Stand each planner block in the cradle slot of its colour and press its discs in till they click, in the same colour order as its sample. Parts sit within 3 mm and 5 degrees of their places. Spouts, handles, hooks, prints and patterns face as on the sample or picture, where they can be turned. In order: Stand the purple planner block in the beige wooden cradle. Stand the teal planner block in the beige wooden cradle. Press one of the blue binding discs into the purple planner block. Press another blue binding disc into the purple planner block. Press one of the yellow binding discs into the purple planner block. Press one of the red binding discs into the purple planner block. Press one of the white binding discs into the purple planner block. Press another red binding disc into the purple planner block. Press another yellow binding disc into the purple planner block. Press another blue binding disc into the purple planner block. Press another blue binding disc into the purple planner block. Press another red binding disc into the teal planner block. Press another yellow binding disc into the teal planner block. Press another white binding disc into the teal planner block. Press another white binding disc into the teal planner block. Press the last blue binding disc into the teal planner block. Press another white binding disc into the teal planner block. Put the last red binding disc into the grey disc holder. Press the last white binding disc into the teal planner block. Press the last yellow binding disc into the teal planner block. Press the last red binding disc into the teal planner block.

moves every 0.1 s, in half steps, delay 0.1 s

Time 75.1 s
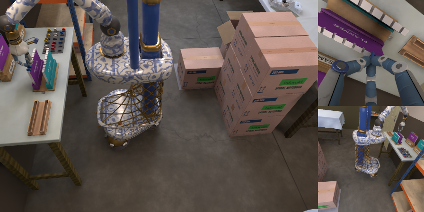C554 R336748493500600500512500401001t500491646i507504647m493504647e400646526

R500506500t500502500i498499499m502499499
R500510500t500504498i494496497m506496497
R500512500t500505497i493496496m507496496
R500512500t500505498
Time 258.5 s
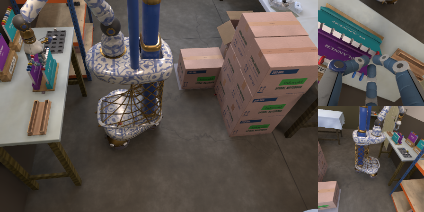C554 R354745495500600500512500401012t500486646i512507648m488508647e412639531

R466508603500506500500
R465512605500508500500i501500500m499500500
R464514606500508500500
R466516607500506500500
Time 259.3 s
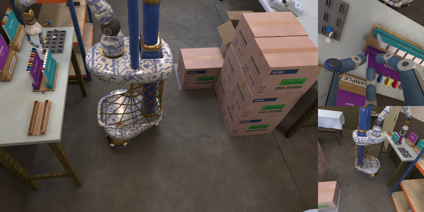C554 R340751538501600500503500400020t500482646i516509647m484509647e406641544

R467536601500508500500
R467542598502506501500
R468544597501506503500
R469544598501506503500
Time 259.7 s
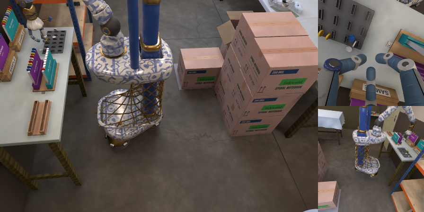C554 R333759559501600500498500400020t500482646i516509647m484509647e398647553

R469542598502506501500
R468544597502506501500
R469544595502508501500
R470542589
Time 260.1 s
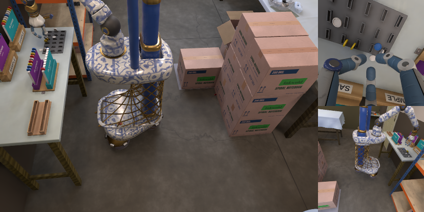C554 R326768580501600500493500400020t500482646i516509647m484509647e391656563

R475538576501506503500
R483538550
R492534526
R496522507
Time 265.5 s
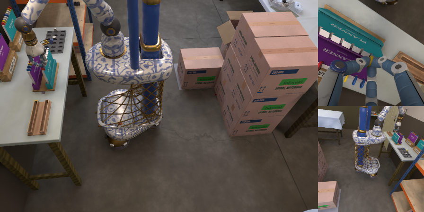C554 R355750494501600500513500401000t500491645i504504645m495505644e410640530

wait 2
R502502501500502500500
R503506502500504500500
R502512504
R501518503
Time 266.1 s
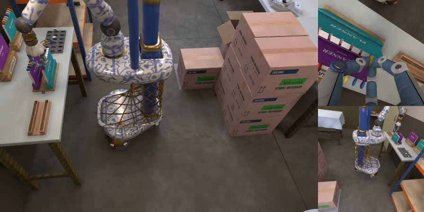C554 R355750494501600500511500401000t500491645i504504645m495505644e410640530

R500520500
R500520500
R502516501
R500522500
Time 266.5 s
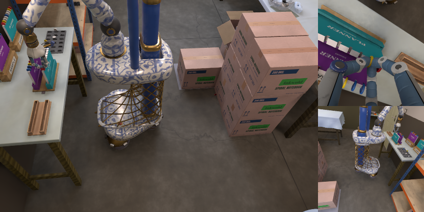C554 R355753494500600500511500401000t500491645i504504645m495505644e408641530

hold
R500522500
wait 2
R500512500
R500504500t500522486i474483477m526483477
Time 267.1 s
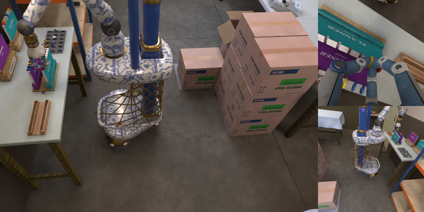C554 R355754494500600500511500401000t500491644i504505644m495505644e408641530

Rt500508496i490494494m510494494
R502504501t500499500i500501500m500501500
Ri501501500m499501500
Rt500499499
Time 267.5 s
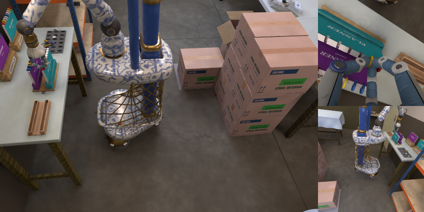C554 R355753494500600500511500401001t500490645i505505645m494506645e409641530

Rt500498500i502501500m499500500
Rt500495500i505502500m495502500
Rt500493501i507503501m494502501
Rt500491502i508502502m493502502
Rt500491503i509502503m493502503
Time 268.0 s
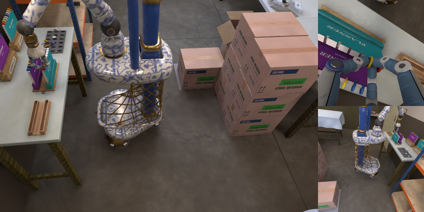C554 R355754494501600500511500401008t500486644i508507644m491507644e408641530

R499500502t500491503i505501502m492502503
R499490502t500491503m492503503
R499478502t500497501i499499499m497501501
R499472502500498500500t500507498i492496496m507496497
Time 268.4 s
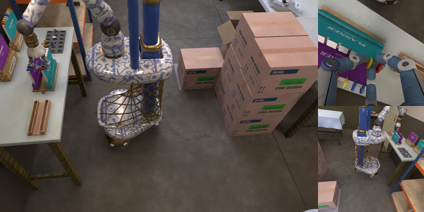C554 R355753494501600500511500401023t500477647i516509647m485509646e409640530

R498474503500496500500t500515494i484491491m517491491
R498484503t500503501i502501501m499501501
Rt500502500i499499500m502499500
Rt500495503i509505504m492505504
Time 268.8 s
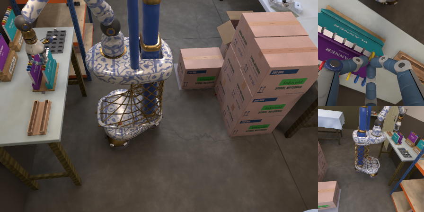C554 R355748495501600500513500401003t500487644i507504642m493504643e411639531

Rt500500501i502501502m499501502
Rt500502501i499500502m501499502
Rt500504501i498499501m503498501
Rt500505500i496498500m504497500
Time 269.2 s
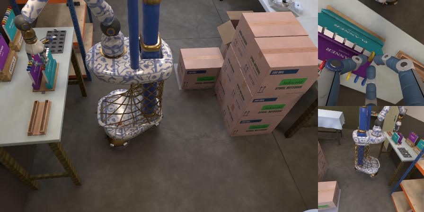C554 R355748495501600500513500401013t500484646i513507646m488507647e411639531

Rt500505500i496498500m505497500
Rt500506500i496498500m505497500
Rt500505500i496498500m505497500
Rt500505500i495498500
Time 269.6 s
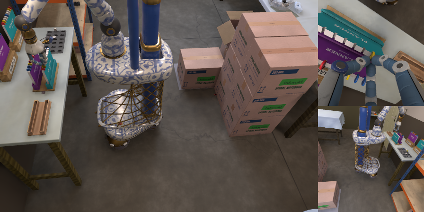C554 R355748495501600500513500401002t500491647i508505647m493504647e411639531

Rt500503498i496498498m505497497
R500506500t500506498i494496497m508496496
R500510500t500506497i494496496
R500512500m507496496
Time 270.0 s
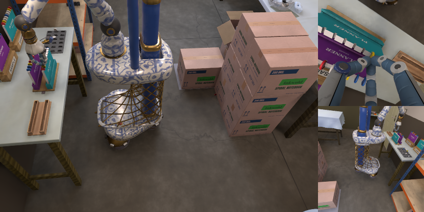C554 R355748495501600500513500401000t500492647i507504647m494503648e411639531

R500510500
R500514500i494497497
R499518502
R501522503t500505497m506497497
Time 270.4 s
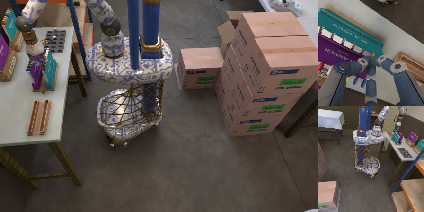C554 R355749495500600500513500401000t500493647i507503647m495503647e410639531

R501526503
R501528503
Rt500505498m506498498
Ri494498498
Rt500504498
R500524504i495498498m505499498
R500514504t500500498i498500499m501502499
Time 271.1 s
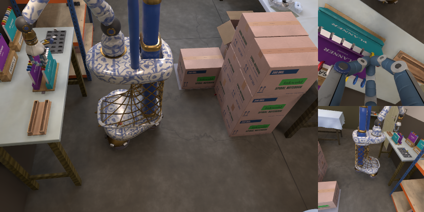C554 R355750495500600499513499401000t500492647i507502646m494502646e410640531

R501502503t500493499i504504500m494506500
R501498503t500489500i509506501m489508501
R502494501i509506501
R502478501t500495500i506504501
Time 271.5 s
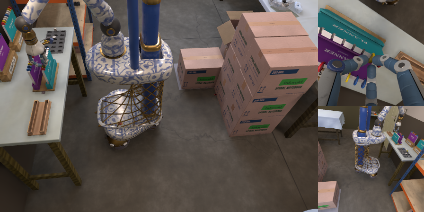C554 R355749495501600500513500401014t500484647i512507646m488508646e411640531

R497466505m498501500
R486472536500502500500
R473488567500506500500
R464500590500506500500m500499500
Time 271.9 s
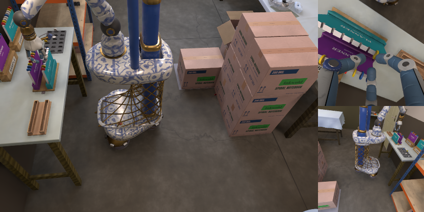C554 R353744500500600500512500401022t500481646i516509647m484510647e413638532

R463508596500506500500t500501500
R461512600500508500500
R460514602502508501500
R460514602502508501500
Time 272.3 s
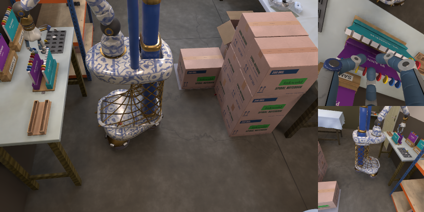C554 R345746520500600499506499400021t500482646i516509647m484510647e411639538

R462518598502508501500
R465534593500506500500
R465552589500506500500
R467564582502508501500
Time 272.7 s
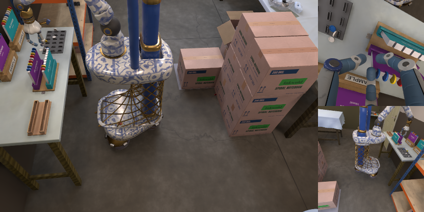C554 R337752540501600499502499400021t500482646i516509647m484510647e405642545

R468566581502508501500
R470566577502506501500
R471566578502506501500
R473564572502506501500
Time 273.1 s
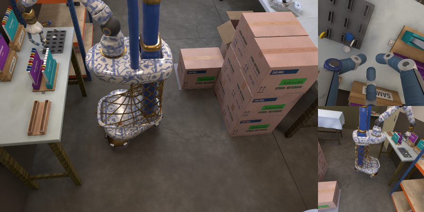C554 R331765557501600500496500400021t500482646i516509647m484510647e395650552

R475558560499506502500
R485548538499504502500
R494538519
R497522505
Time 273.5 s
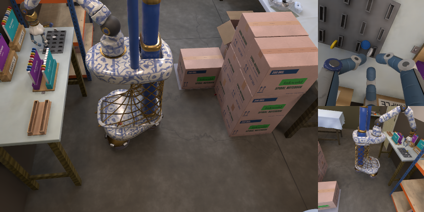C554 R326777568501600499493499400021t500482646i516509647m484510647e387659559

hold
hold
hold
hold
R501512498500504500500
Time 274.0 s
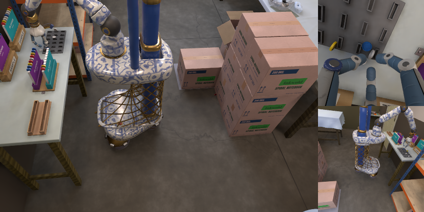C554 R326779568500600500493500400021t500482646i516509647m484510647e385661560

R500526496
R500534496500504500500
R501532498
hold
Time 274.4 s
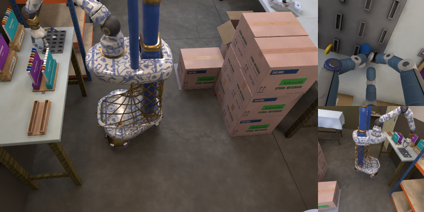C554 R326783568500600500491500400021t500482646i516509647m484510647e383663560

R500506500
R500500500
Rt500504500i495497500m504497500
hold
Rt500504501i495497500m505497500
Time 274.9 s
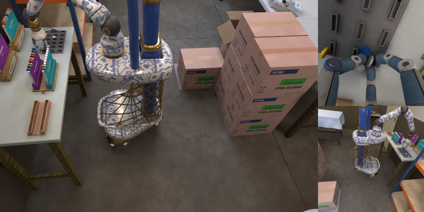C554 R326786568500600500490500400019t500483646i515509647m484509647e382664560

Rt500504501i495497500m505497500
Rt500505500i495497500m505497500
Rt500506500i495497500m505497500
Rt500507497i492495496m508496496
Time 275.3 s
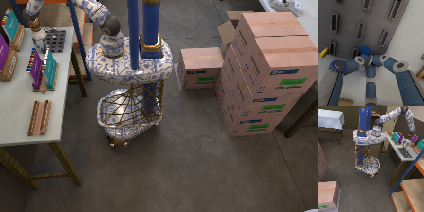C554 R326786568500600500490500400007t500488647i510506648m490506647e382664560

Rt500519489i478487483m522487483
Rt500529478i467480467m532480468
Rt500531475i466478463m533479465
R500490500t500530477
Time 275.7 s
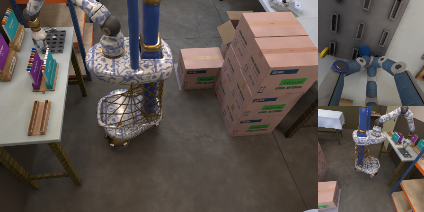C554 R326786568500600500490500400000t500491646i505505646m494505645e382664560

R500474500i467479465
R503450495
R507426483
R514416464500496500500
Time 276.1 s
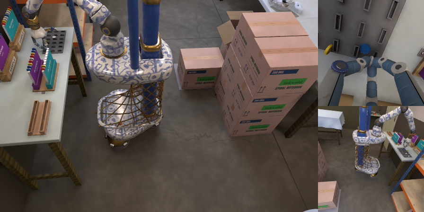C554 R327780567500600500490500400000t500491646i505505645m495505645e385661559

R525422440501492498500
R531430426501490498500
R533434418500490500500
R534434416498492499500
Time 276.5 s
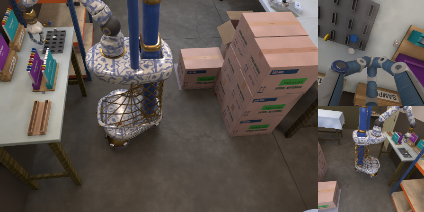C554 R331764556500600500495500400000t500491646i505505645m495505645e395650553

R536436417499492497500
R535446414499492497500
R538460409500492500500
R540474403500490500500
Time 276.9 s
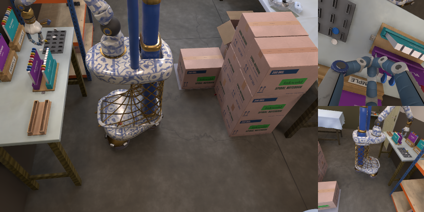C554 R338751539500600500501500400000t500491646i505505645m495505645e405642545

R542486399498490499500
R540492398499492497500
R542494399499492497500
R539494407500492500500
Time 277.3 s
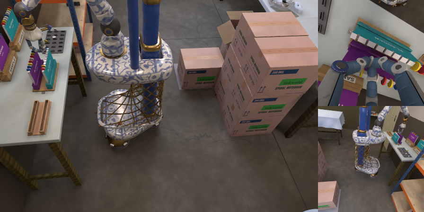C554 R347747518500600500507500400000t500492645i504505645m495505645e411639538

R533496422500492500500
R523506444498494499500
R512520468
R505522487
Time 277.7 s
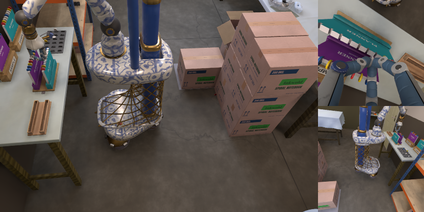C554 R354747501500600501512501401000t500492645i504505645m495505645e413638533

hold
R500502500
hold
hold
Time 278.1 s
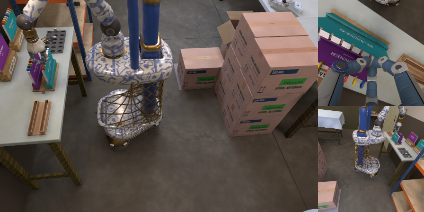C554 R354750500501600500513500401000t500492645i504505645m495505645e411639532

R499502502500494500500
R499504502500490500500
R500510500
R500516500
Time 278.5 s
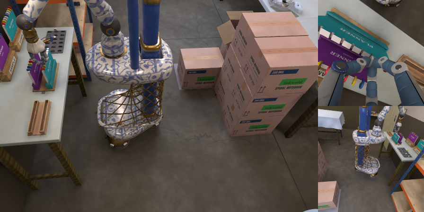C554 R354750500501600500516500401000t500492645i504505645m495505645e411639533

R500522500
R500522500
R500520500
R500524500t500528479
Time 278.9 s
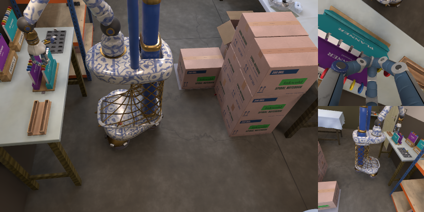C554 R354753500500600500517500401000t500492645i504505645m495505645e409640532

R500524500
hold
Rm532479467
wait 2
R500514500
R500506500t500522485i474483476m526483477
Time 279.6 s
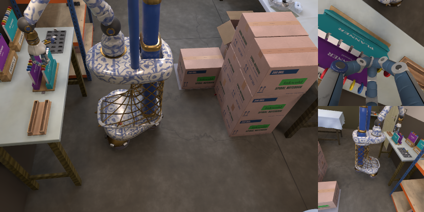C554 R354753500500600500517500401000t500492645i504505645m495505644e409640532

R500504500t500508496i490493494m510494494
Rt500499500i500501500m500501500
Rt500499500i501501500m499501500
Rt500499500i501501500m499501500
Rt500498500i502501500m499501500
Rt500494500i506503500m495502500
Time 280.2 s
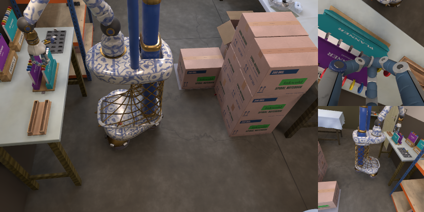C554 R354753500500600500517500401003t500489645i506507645m493507645e409640532

Rt500492501i508502501m494502501
Rt500490502i509502502m493502502
Rt500490503i509502503m492502503
R501500503t500491503i504501501m492503503
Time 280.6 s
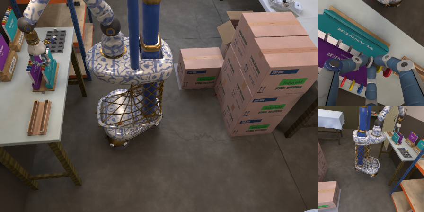C554 R354753499500600500517500401013t500484645i513509646m490507645e409640532

R501486503t500492503m492503503
R499472502t500497502
R499468502500504500500t500504499i495497498m504497498
R498478503500508500500t500512495i488493494m514493493
